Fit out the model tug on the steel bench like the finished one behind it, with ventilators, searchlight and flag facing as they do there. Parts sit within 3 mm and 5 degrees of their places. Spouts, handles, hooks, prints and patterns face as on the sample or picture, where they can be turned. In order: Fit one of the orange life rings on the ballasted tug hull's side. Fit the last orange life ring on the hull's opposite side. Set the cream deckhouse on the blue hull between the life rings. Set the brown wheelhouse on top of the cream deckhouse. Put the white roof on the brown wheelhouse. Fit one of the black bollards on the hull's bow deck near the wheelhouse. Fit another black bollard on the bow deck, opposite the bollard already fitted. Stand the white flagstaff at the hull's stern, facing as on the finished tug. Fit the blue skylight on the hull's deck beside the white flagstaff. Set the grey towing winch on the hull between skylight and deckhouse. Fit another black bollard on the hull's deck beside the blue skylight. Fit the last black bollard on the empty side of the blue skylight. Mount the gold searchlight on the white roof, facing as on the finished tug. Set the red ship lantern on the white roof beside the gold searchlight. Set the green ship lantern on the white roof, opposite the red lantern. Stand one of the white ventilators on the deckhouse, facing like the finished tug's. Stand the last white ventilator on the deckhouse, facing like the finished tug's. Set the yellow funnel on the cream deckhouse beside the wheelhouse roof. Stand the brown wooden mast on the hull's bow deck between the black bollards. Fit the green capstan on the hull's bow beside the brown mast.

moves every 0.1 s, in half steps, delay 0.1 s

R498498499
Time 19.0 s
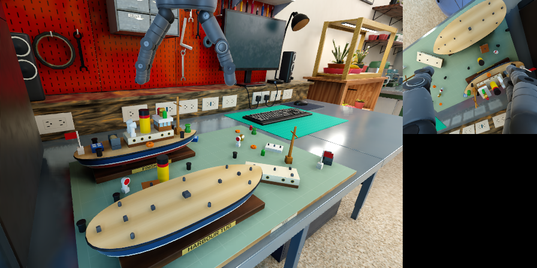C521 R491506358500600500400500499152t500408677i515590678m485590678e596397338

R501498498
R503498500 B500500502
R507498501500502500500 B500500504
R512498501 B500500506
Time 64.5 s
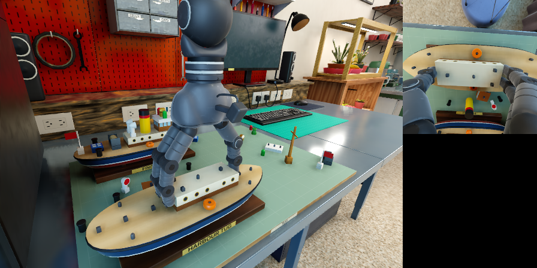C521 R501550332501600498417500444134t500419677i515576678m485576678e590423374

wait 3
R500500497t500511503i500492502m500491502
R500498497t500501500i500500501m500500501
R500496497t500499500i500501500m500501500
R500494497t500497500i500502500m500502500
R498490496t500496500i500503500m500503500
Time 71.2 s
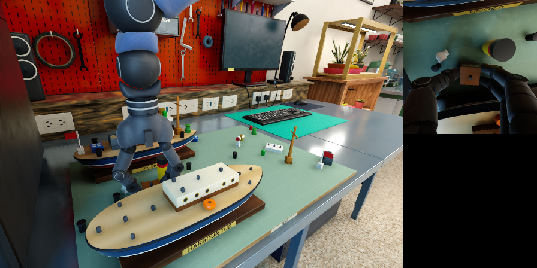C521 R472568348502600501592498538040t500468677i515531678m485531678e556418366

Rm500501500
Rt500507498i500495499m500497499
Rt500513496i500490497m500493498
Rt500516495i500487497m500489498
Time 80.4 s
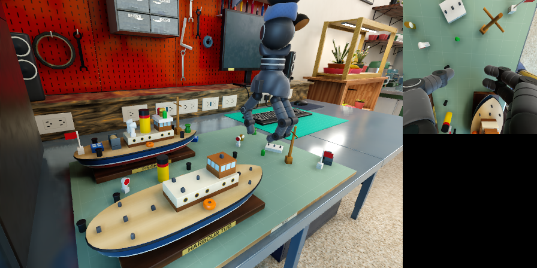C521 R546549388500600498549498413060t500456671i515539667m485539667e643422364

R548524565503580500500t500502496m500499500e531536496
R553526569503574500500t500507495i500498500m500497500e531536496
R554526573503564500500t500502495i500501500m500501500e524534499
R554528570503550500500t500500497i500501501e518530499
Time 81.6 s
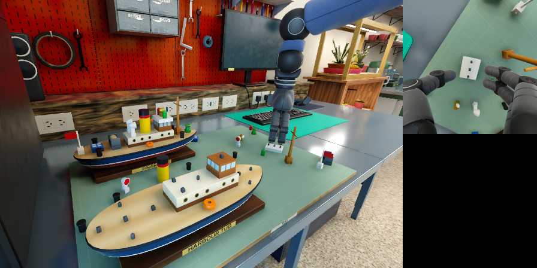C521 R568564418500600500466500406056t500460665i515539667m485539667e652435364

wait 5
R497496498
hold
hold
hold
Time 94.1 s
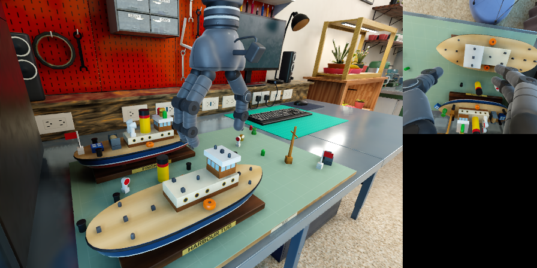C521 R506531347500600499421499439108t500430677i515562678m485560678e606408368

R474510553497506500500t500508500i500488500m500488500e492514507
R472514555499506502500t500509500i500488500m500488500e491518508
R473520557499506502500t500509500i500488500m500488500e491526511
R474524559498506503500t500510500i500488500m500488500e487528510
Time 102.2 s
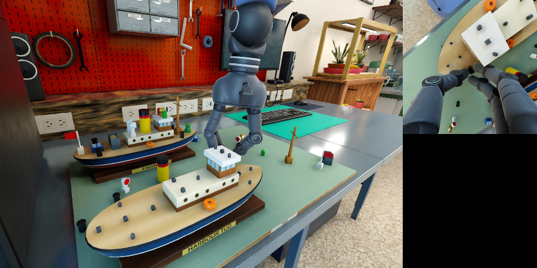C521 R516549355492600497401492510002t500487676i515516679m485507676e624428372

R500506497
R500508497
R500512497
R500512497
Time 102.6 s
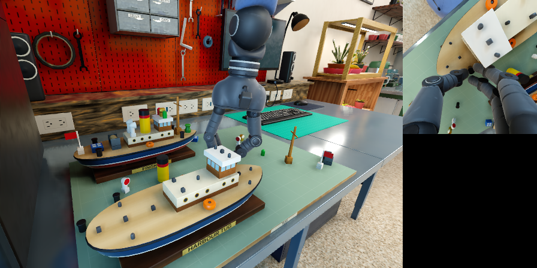C521 R516550354492600497401492510002t500487676i515516679m485507676e623428372

hold
hold
hold
hold
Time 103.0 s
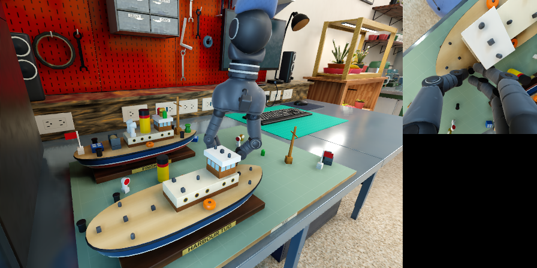C521 R516551354492600497401492510002t500487676i515516679m485507676e623429372

hold
R501500498t500502499i500495498
R501496498t500501500i500499500
Rt500499500i500501500m500502500
R498496499t500497500i500503500m500503500
R498490499t500496500i500504500m500505500
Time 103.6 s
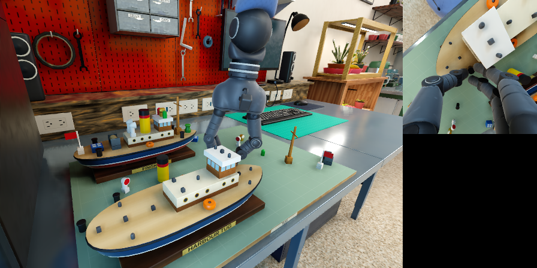C521 R516551354492600497401492510003t500486676i515517679m485507676e623429372

R500484503t500492500i500507500m500511501
R505480517500498500500i500504499m500511501
R510484536500492500500i500501499m500509501
R512494555500478500500m500505501
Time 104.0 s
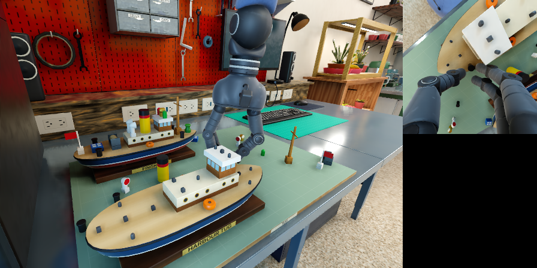C521 R517549356492600497401492510018t500479676i515523679m485516677e624428371

R515504568501464498500e515500497
R519510576501448498500e505496497
R518512578501434498500e503500500
R520514579501428498500e496502502
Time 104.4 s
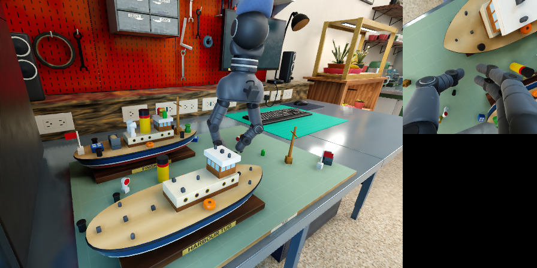C521 R520549370493600495401493485022t500477676i515522678m485521678e627427371

R518514580501428498500e488496503
R518514578501434498500e485496503
R517514572503442500500e480494502
R515514562503456500500e485500503
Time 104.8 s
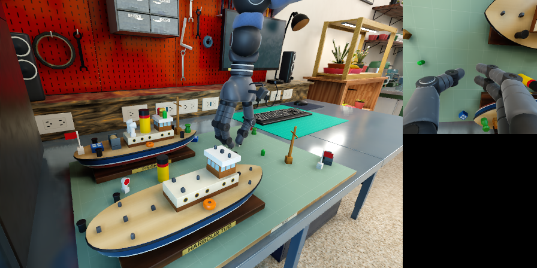C521 R524552385496600492417493445022t500477676i515522678m485521678e625426371

R512512553503472500500e486506505
R509514537500486500500e491512505
R506514522
R503512510503498500500
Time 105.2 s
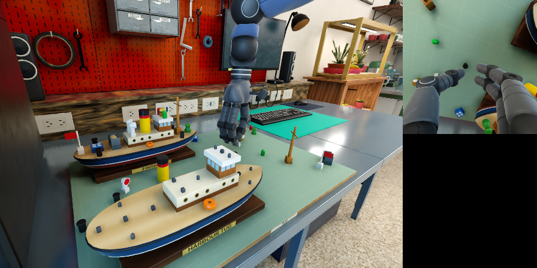C521 R527556399498600492436493423022t500477676i515522678m485521678e623426372

R500508503
hold
hold
R498498499
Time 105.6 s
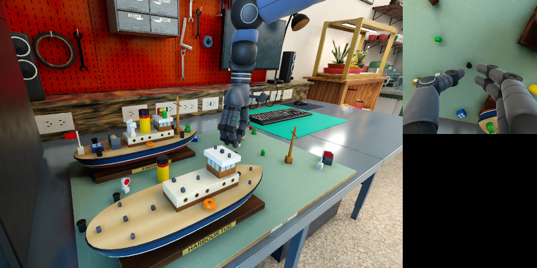C521 R528559401499600492437493423022t500477676i515522678m485521678e622427372

hold
hold
hold
R500502497
R500510497
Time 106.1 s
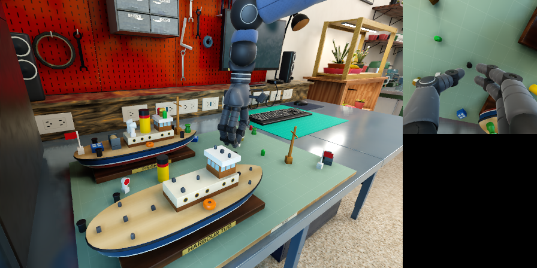C521 R528559401499600493437493423022t500477676i515522678m485521678e622428372

R500522497
R498532499
R498534499
R500528497e499534507
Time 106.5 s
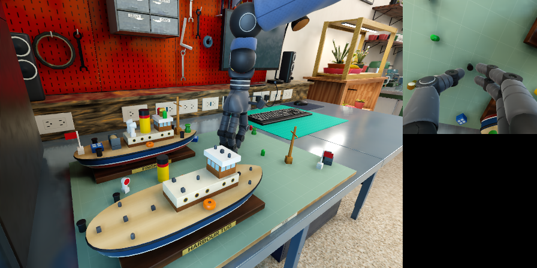C521 R528565401499600492437493423022t500477676i515522678m485521678e621430373

R500518497500500500500e505538507
R500508497e506534505
R500502497
hold
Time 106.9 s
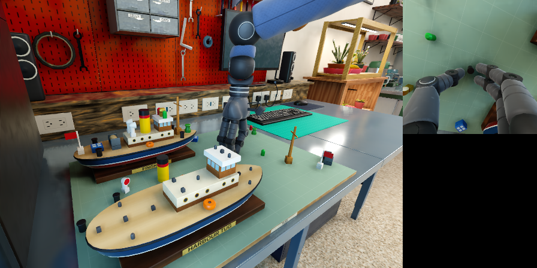C521 R528569401499600492437493423022t500477676i515522678m485521678e622436374

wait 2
Rt500505500i500495500m500496500
hold
Ri500495500m500496500
Rt500505500i500495500m500496500
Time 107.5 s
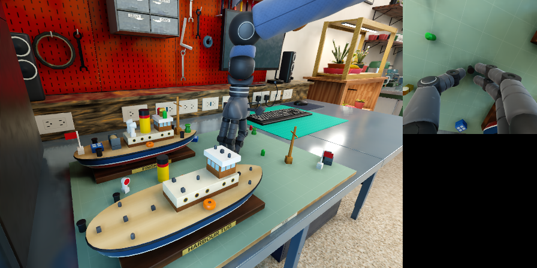C521 R528569401499600492437493423016t500480676i515519678m485519678e622437374

Ri500495500m500496500
Rt500505500i500495500m500496500
Rt500499500i500500499m500496500
Ri500501499m500496500
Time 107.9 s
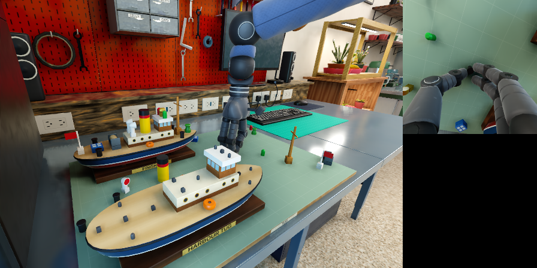C521 R528569401499600492437493423008t500484677i515515679m485514678e622437374

Rm500496500
Rm500495500
Rt500501500m500501500
Rt500505498i500497499m500499499
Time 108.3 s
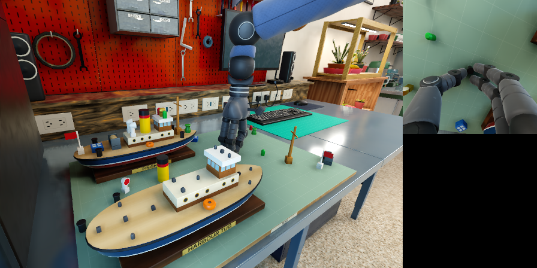C521 R528569401499600492437493423008t500483677i515517678m485510678e622437374

Rt500508497i500495498m500497498
Ri500494498
hold
Rt500504499
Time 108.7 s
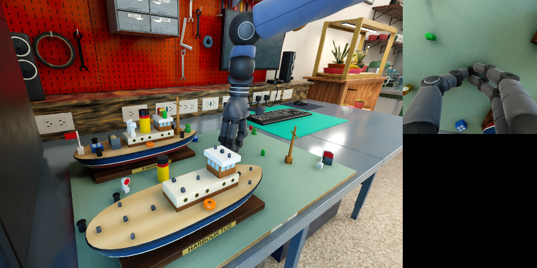C521 R528569401499600492437493423003t500486675i515517678m485507676e622437374

Ri500493498
hold
hold
R500488497
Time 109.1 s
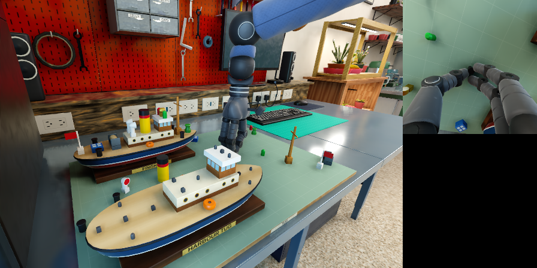C521 R528569401499600492437493423002t500486676i515516678m485506676e622437374

R501478496
R502458491
R504440482500496500500
R510430462500488500500
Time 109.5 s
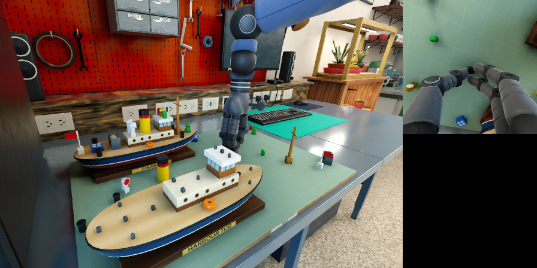C521 R528563400499600492437493423002t500486676i515516678m485506676e623435373

R518434438500478500500e530464485
R524446414498460499500e531462483
R526462401498444499500e527470485
R519474395497436498500e516474490
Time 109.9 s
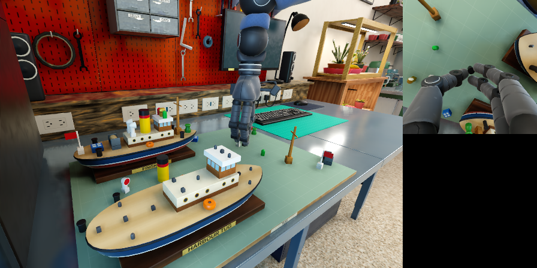C521 R532551387500600492455493411002t500486676i515516678m485506676e630427370

R508478392497432498500e499478494
R494480391497430498500e481474498
R484480391497430498500e469472501
R473478392497434498500e454472504
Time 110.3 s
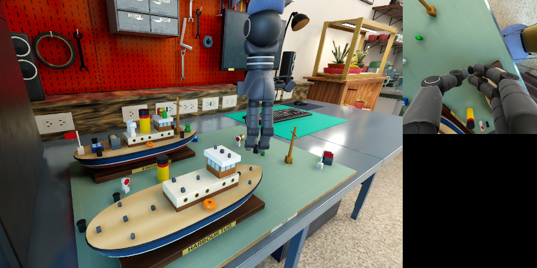C521 R533547365504600493501493400002t500486676i515516678m485506676e630421368

R466480394497442498500e442476506
R463484405498456499500e442480506
R466488423498474499500e449488506
R473494443497488500500e463496504
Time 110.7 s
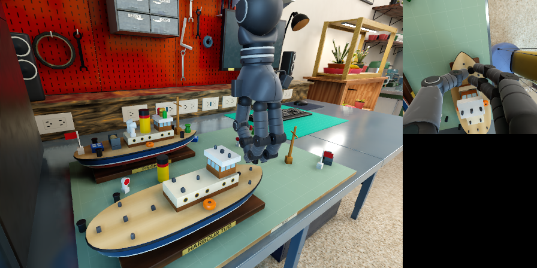C521 R527544345508600495537492407002t500486676i515516678m485506676e619415369

R482500461497494500500
R490508477
R493508487
R496506492
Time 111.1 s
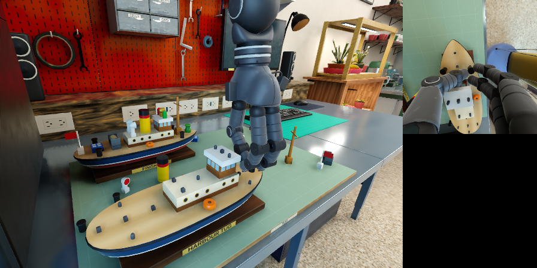C521 R524545338508600494541491409002t500486676i515516678m485506676e612414370

hold
hold
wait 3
Ri500492497m500499500
hold
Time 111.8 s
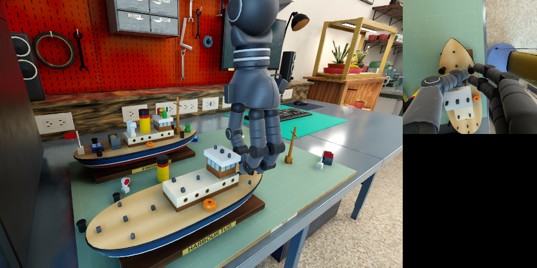C521 R524545338508600494541491409002t500486676i515516678m485506676e611415370

hold
R500500497
R500502497
R500506497
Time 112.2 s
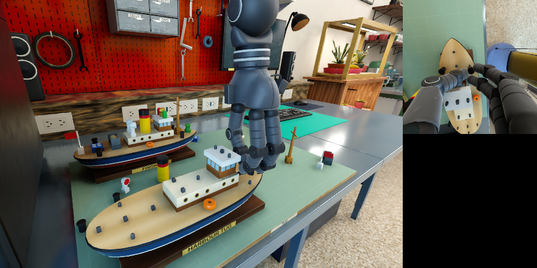C521 R524546338508600494541491409002t500486676i515516678m485505676e611415370

R498508496
R498510496
R500508497
R500508497
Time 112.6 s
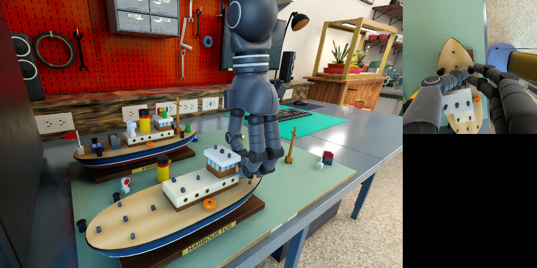C521 R524548338508599494541491409002t500486676i515516678m485505676e610416371

R500506497
R498506499
R498508499t500503499
R497510498t500502500i500493498
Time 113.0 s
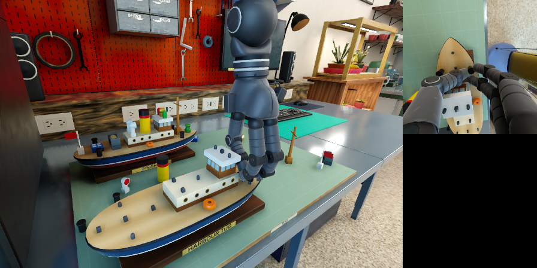C521 R524549338508599494541491409003t500486676i515516678m485506676e610418371

R497510498m500499500
R497508498t500503499
R500510497t500504498m500498499
Rt500505498m500497499
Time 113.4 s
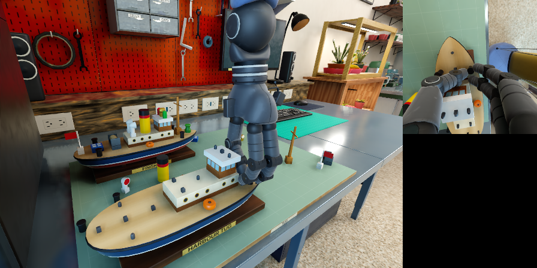C521 R524551338508599494541491409004t500485677i515515678m485507677e609419372

hold
Rm500497499
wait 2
R498498499498500499500t500502500i500496499m500499500
R498494499t500499500i500499500m500500501
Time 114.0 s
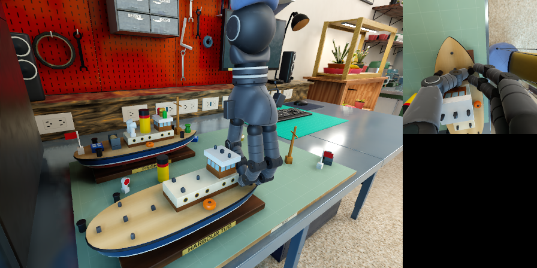C521 R524552338508599494541491409003t500486676i515516678m485506677e609420372

R498494499t500499500i500501500m500502500
R498492499t500497500i500503500m500503500
R498486496t500496499i500504499m500504499
R498482496t500493500i500507500m500511500
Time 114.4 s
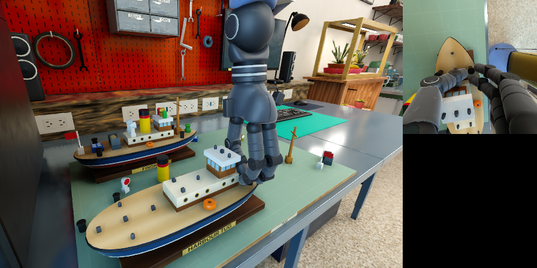C521 R524551338509599493541490409008t500483676i515518678m485509677e609419372

R502480494t500495500i500505500m500511501
R505480491i500501500m500509501e509488495
R512482484t500499500i500499500m500505501e515486494
R516486480t500499500
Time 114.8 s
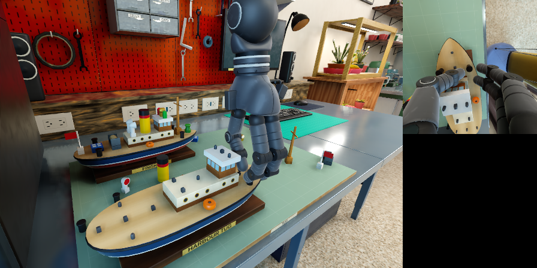C521 R524547337508599493541490409021t500478676i515523678m485519678e611417371

R517492478
R513496480
R508504486
R502508494
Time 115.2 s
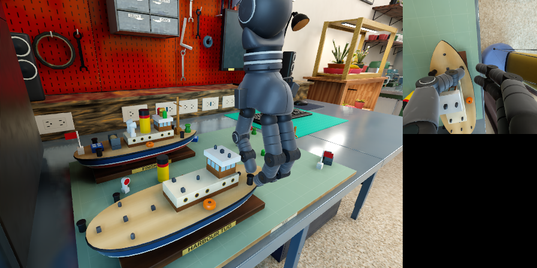C521 R528546334508599493541490409022t500477676i515522678m485521678e613415370

R500510497
R500508497
R500508497
Rt500498502
R501504496
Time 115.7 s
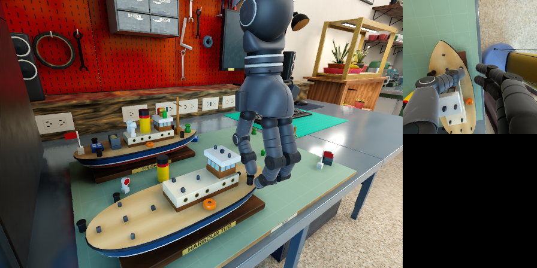C521 R528547333508599494541491409020t500479675i515522678m485521678e613416370

R501500496t500497502
Rt500497502
Rt500497502
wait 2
R500510497t500496501
R500518497
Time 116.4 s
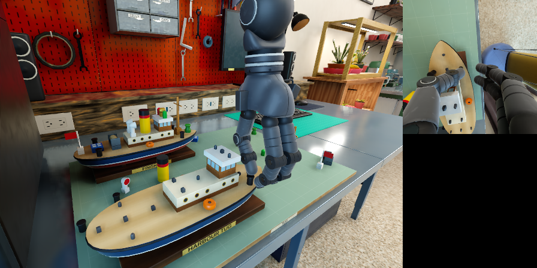C521 R528547333508599494541491409021t500478677i515522678m485521678e613416370

hold
hold
R502508494t500494503
R502500494t500493503
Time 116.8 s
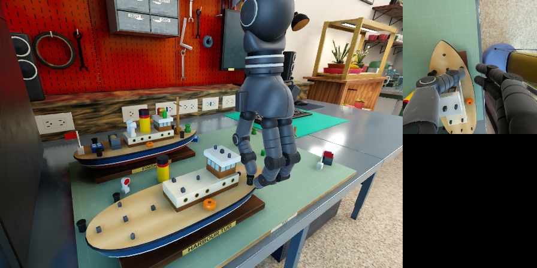C521 R528547334507600494541492409019t500480675i515522678m485521678e613417370

R501500496t500493503
hold
R500502497
Rt500494502
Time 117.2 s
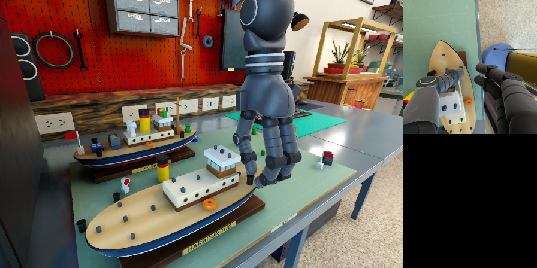C521 R528547333508599494541491409022t500477677i515522678m485521678e613417370

R500504497
R500514497
R500524497
R500526497
R501522496
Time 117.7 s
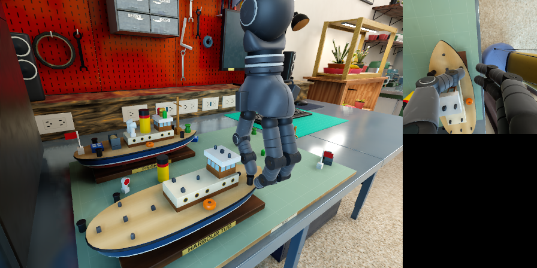C521 R528547333508600494541492409020t500479675i515522678m485521678e613417371

R502510494t500491504e497502500
R502500494e497496498
R502498494t500490504e500502500
Rt500491504
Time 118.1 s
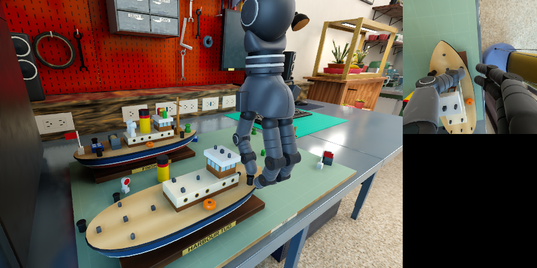C521 R528547333508600494541492409021t500478676i515522678m485521678e613416370

hold
hold
R500496500t500494502
R505488504
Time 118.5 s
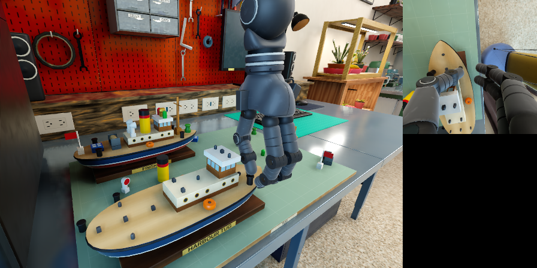C521 R528547333508599494541491409023t500475678i515522678m485521678e613416370

R517482514t500497500
R536480526501502498500t500504498
R561488545501504498500t500506497e588504485
R582500561500506500500t500506498e611516478
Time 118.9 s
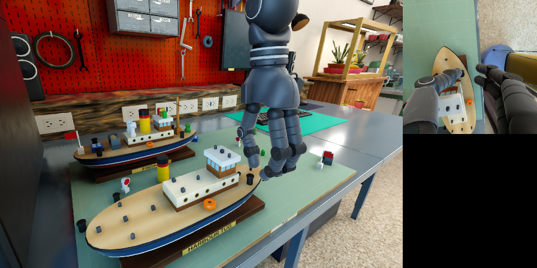C521 R532544336509599493540490409028t500471679i515522678m485521678e619415369

R596508575502510501500e626526472
R604512581502512501500e628534466
R605512583501514498500e622536464
R604512584501514498500e612540461
